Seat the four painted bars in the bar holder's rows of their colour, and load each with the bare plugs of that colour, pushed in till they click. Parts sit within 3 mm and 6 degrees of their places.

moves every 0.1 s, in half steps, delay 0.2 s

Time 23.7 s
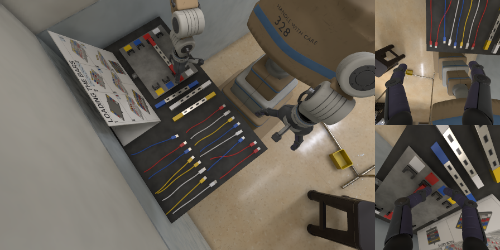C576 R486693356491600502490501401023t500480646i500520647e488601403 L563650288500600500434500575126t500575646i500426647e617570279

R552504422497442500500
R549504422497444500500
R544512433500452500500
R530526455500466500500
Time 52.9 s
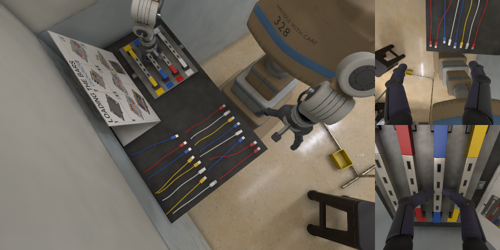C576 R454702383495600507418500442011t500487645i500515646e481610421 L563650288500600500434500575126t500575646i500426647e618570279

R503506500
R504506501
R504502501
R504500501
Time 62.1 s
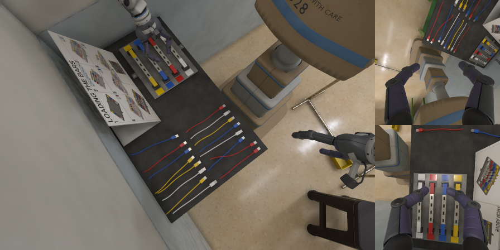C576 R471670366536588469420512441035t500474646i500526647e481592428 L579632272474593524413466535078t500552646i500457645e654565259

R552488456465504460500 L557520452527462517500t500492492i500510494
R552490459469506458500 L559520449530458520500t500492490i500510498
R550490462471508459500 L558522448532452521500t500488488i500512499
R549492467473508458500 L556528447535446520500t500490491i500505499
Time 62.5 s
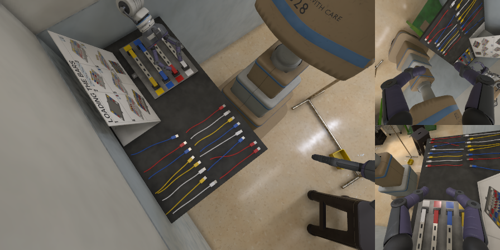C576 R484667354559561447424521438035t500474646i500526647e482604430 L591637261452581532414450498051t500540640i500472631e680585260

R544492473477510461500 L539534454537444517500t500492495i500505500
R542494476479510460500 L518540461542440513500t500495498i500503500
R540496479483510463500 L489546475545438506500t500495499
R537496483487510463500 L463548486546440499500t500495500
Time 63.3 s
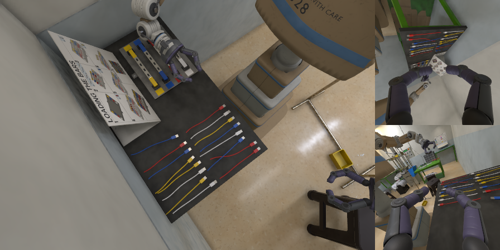C576 R501663343570508429433544440035t500474646i500526647e489629433 L591654247421558517459469414022t500521630i500483630e691598266

R530496492495510469500 L402550515539446484500t500499499i500505498
R529496494495510469500 L408550507533442482500i500501500
R529496494495508469500 L418546497527440480500t500498500i500498500
R532496494496508468500 L425544490521440478500i500497501e388516473
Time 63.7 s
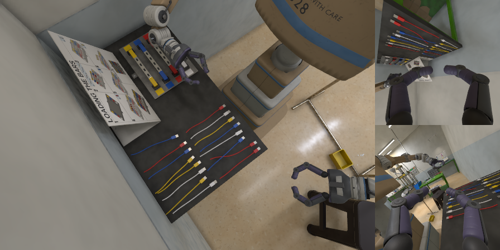C576 R507663340565492425440555442035t500474646i500526647e494638435 L574664248423563507490498401019t500520630i500484630e677594258

R532496494496510468500 L439540482513442475500t500499501
R532496494496510468500 L449536478509444474500
R533494492496510465500 L454530471504446474500
R532494494496510465500 L462526470502450474500
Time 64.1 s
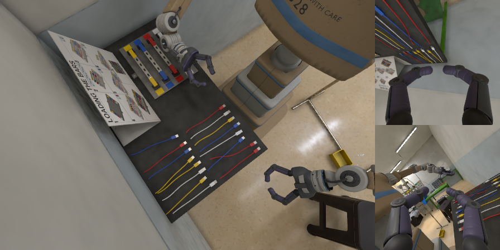C576 R513662338555474421451567444035t500474646i500526647e506651439 L558676244438577485538512408018t500518630i500483630e648595252

R532496494495510469500 L468524469502454474500
R528496496496508472500e559534491 L471520472500458476500
R518496496497506480500e545522486 L479514482500468483500
R511496498498504489500e528514488 L484506491498480489500
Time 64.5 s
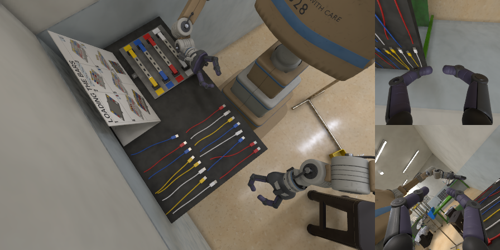C576 R519661337544462418463575445035t500474646i500526647e516658440 L552682237458586471566507425018t500518630i500483630e630595254

R507498500
R504498501500500497500
L500496503
R502496501 L500498503500500500500
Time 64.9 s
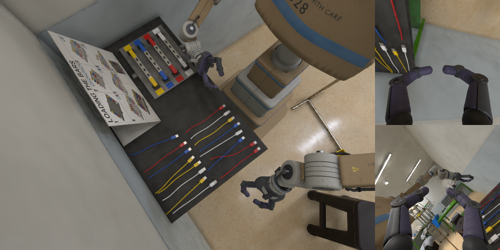C576 R521661336537457418469578445035t500474646i500526647e523662439 L549685234471589465577500436018t500518630i500483630e618596258

hold
B500500499
B499498490
B498494474
B496490457
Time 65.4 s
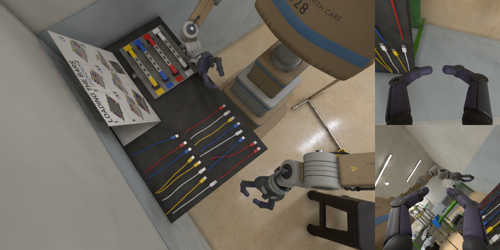C576 R521661336537457418470578445035t500474646i500526647e523662439 L549685234471589465577500436018t500518630i500483630e617596258

B495487445
B494486438
B494486436
B494487442
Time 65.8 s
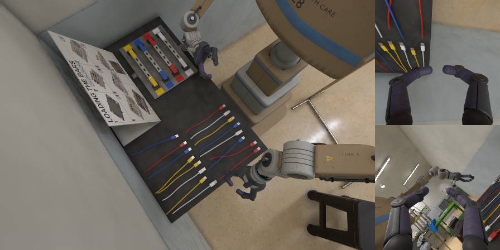C576 R515661349527457414464578449035t500474646i500526647e529662451 L531685245467589469569500428018t500518630i500483630e602596261

B495490454
B497493471
hold
hold
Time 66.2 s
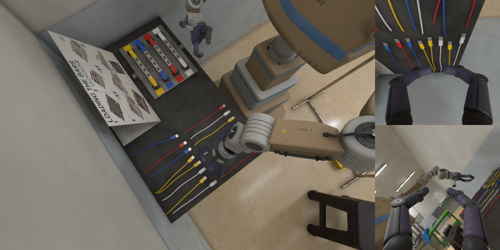C576 R509661370513457411456578456035t500474646i500526647e540662468 L508685265463589474557500418018t500518630i500483630e581596269

hold
hold
hold
hold
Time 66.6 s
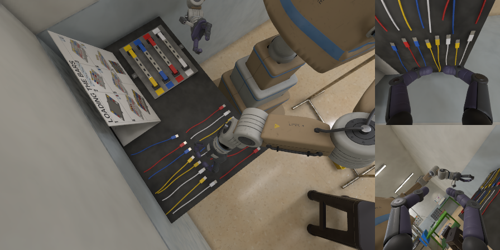C576 R509661372511457411455578457035t500474646i500526647e541662470 L506685267462589475555500417018t500518630i500483630e578596270

L502496501
hold
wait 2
E504502
E518507
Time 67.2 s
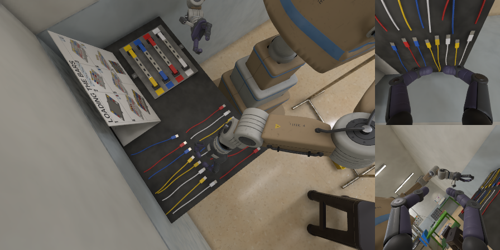C576 R509661372511457411455578457035t500474646i500526647e541662470 L506685267462589475555500417018t500518630i500483630e579596270

E532513
E536515
hold
hold
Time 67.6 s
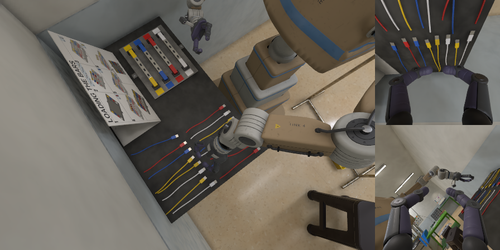C576 R509661372511457411455578457035t500474646i500526647e541662470 L506685267462589475555500417018t500518630i500483630e579596270

hold
hold
hold
hold
hold
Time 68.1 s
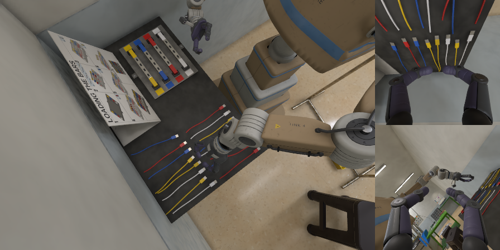C576 R509661372511457411455578457035t500474646i500526647e541662470 L506685267462589475555500417018t500518630i500483630e579596270

L502504501
L502512501500498500500
L500526500500496500500
L500538500500496500500
L500554500500494500500
L498560499499494502500
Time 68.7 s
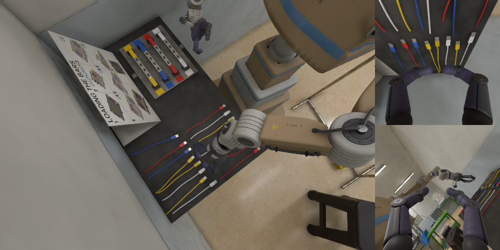C576 R509661372511457411455578457035t500474646i500526647e541662470 L506690267463589475557500418018t500518630i500483630e577600271

L498556499499494502500
L500546500500494500500
L501532503500496500500
L502518501
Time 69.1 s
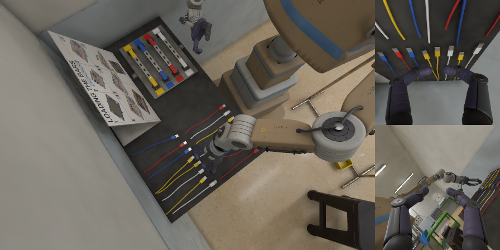C576 R509661372511457411455578457035t500474646i500526647e541662470 L505700266464589473560500420018t500518630i500483630e575607274

L502506501
hold
hold
hold
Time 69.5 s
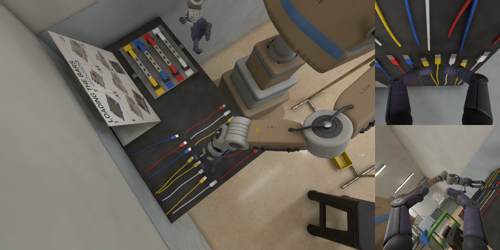C576 R509661372511457411455578457035t500474646i500526647e541662470 L505706266464589472561500421018t500518630i500483630e574611276

hold
hold
L504494500
hold
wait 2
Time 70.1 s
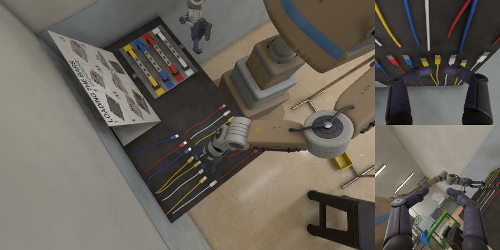C576 R509661372511457411455578457035t500474646i500526647e541662470 L505705266464589472561500421018t500518630i500483630e574611276

L502504501500502500500
L502512501500504500500
L502522501500504500500
L501524498499504502500
L501520498
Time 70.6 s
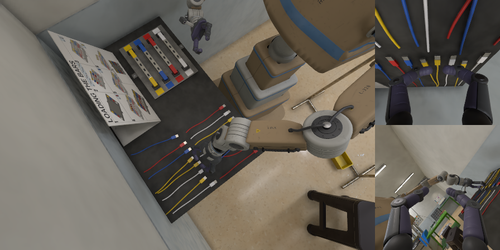C576 R509661372511457411455578457035t500474646i500526647e541662470 L505707266464589473560500420018t500518630i500483630e574611276

L500512500
hold
hold
hold
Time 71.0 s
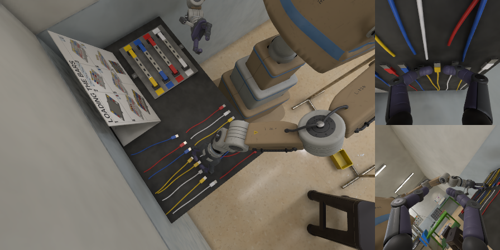C576 R509661372511457411455578457035t500474646i500526647e541662470 L505712266463589473559500419018t500518630i500483630e574615278

L503500499t500495500i500505500
hold
L504500502i500505500
Lt500497500i500505500
L502500501t500502500i500501500
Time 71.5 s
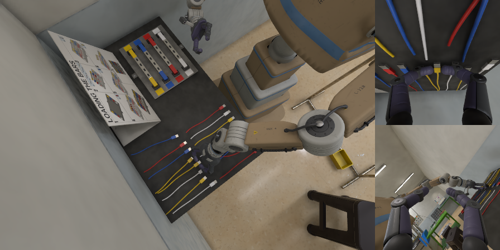C576 R509661372511457411455578457035t500474646i500526647e541662470 L505712265463589473559500419011t500514630i500486630e574615278

L502498501t500499498i500505497
L502490501
L504476502t500497499i500505498
L504454502e496466491
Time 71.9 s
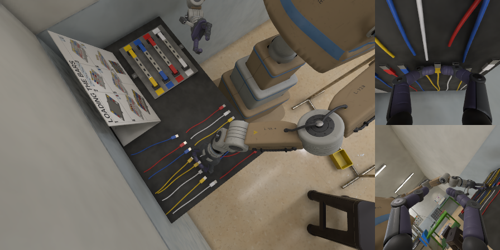C576 R509661372511457411455578457035t500474646i500526647e541662470 L504712266463589473559500419009t500514629i500488630e574615278

L505432503t500496499i500505498
L507414508503504499500t500495498i500506497
L510408516506508501500t500494497i500508496
R504498497 L512412538516518504500
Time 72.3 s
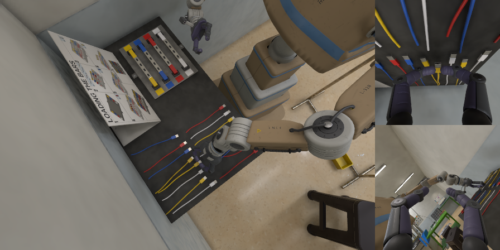C576 R509661372511457411455578457035t500474646i500526647e541662470 L505702266463589473558500419008t500513630i500489630e576605273

R504498493 L516426560526530507500t500493497i500510495
R504500484 L519438573534538509500t500493496i500511494
R506502476 L518448582537542510500
R507504470 L517456583537544510500t500492495i500513493
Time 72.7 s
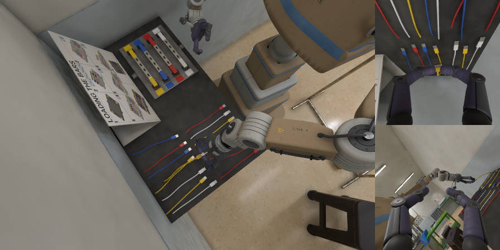C576 R509661371511457411455578457035t500474646i500526647e541662469 L507685276456590491545513411007t500513630i500489631e586596264

R509506466 L517456583536546512500e535498480
R508504463 L517456583536544512500t500491494i500514492
R509504462 L518456586539544511500t500490494i500515491
R509504462 L517456588539546511500
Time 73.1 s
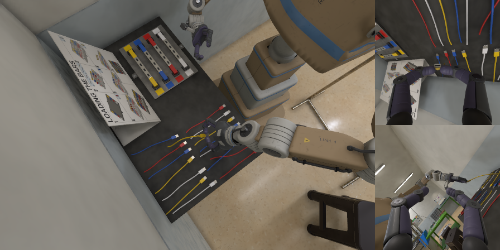C576 R510662365511456411455578456035t500474646i500526647e540662464 L510677292453585523518536408007t500513630i500489631e593596260

R508504463 L515456584539546511500t500489493i500516489
R509502462 L515456589541546512500
R508496463501502503500 L515458589539544511500t500488492i500518488
R508492463 L516460587536544512500
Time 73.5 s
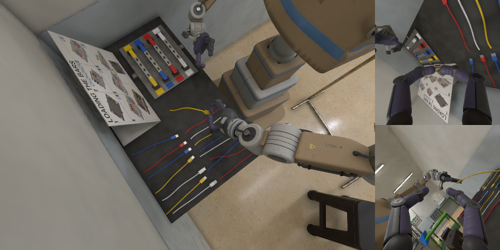C576 R512664356511456411455578456035t500474646i500526647e539663456 L514667312462568563483562423007t500513630i500489631e594599260

R507488465 L513462588536542512500
R505488469 L509476579528532510500
R506488476 L503494567518520505500
R506488485 L500502547t500491494i500514492
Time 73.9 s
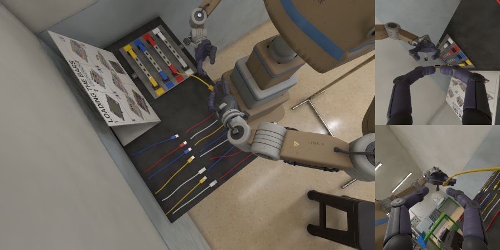C576 R513663349511457411454578457035t500474646i500526647e539663451 L517659329477548585461575447007t500513630i500489631e589603263

R502490492 L499502529504502502500t500494496i500509495
R501494498 L501500512
hold
L502498501
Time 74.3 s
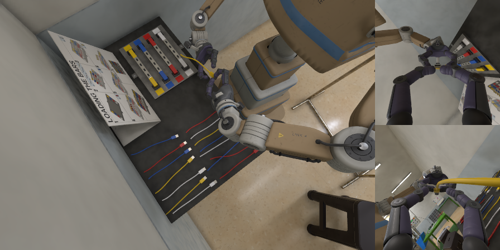C576 R514661345511457410454578457035t500474646i500526647e539663449 L517659339484541590454578457007t500513630i500489631e584607267

hold
hold
hold
R503498504
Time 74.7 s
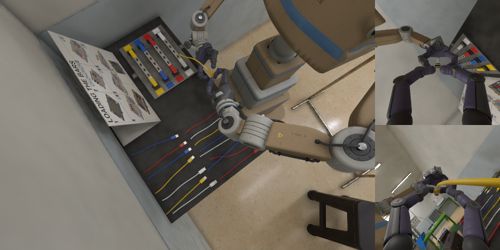C576 R513661345511457410454578457035t500474646i500526647e539663448 L517659339484540590454578457007t500513630i500489631e584607267

R502498505 L501498503
hold
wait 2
R504498502499502497500 L504498502502496501500
R504498502496506495500 L504500502506490505500
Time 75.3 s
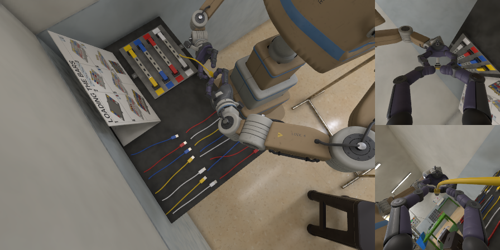C576 R513661345511457410454578457035t500474646i500526647e539663449 L517659339484540590454578457007t500513630i500489631e584607267

R505500503492512494500 L504500500511482510500
R505500503489516490500 L505500498513476514500e545532478
R505498503491514491500 L505498498511478513500i500510494
R505498503494510495500 L504498500509484509500
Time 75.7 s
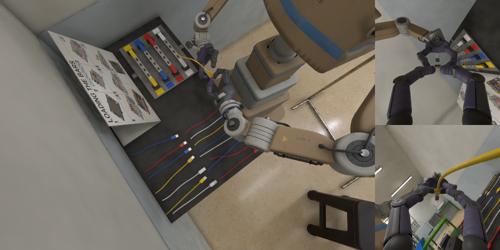C576 R514661345504453412454578457035t500474646i500526647e542664448 L517660339474535590455578457007t500513630i500489631e588611265

R502498501 L500498500506492505500i500509495
L499498502
hold
hold
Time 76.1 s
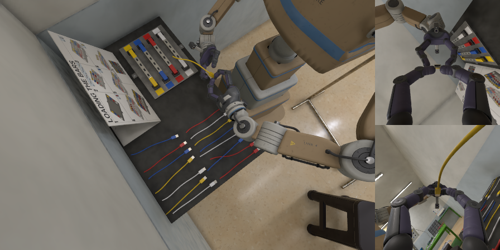C576 R514661345497450413455578457035t500474646i500526647e548666447 L517660339464528589454578457007t500513630i500489631e595615262

hold
R504496497496502498500t500502500i500498500
R505494491495502497500t500504500i500495500
R504494488495502497500t500504500
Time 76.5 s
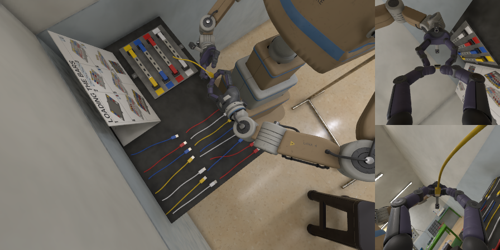C576 R514661345497450413455578457035t500474646i500526647e548666447 L517660339464528589454578457007t500513630i500489631e595615262

R502494492496502498500t500504500i500495500
Rt500504500i500495500
Rt500504500i500495500
R501496503t500504500i500495500
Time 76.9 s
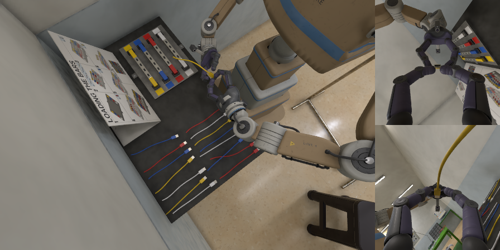C576 R514661343495447415455577455025t500479646i500521647e549666444 L517660339464528589454578457007t500513630i500489631e595615262

Rt500504500i500495500
Rt500504500i500495500
Rt500504500i500495500
Rt500504500i500495500
